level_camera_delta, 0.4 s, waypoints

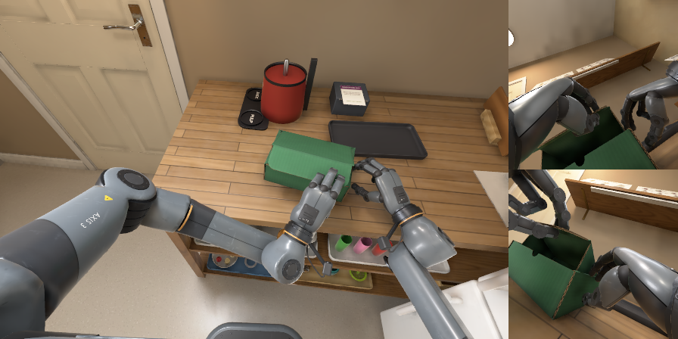R 281 530 385, -39 58 71, -5 -78 62, 36, tips 17 21 124, 26 74 125, 6 73 125, -13 40 66. L 191 470 329, 52 21 83, -13 98 -16, 2, tips 18 -42 119, 25 -60 122, 6 -62 122, -13 -40 62. Base. Head 2 52. Camera 593, 0 79 62, 100 0 0

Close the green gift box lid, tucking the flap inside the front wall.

R500505501499500499485t500500500i499492498m500500500r500501499 L502491505500500499498t502484494i499509498m500512496r500500496 B500500500
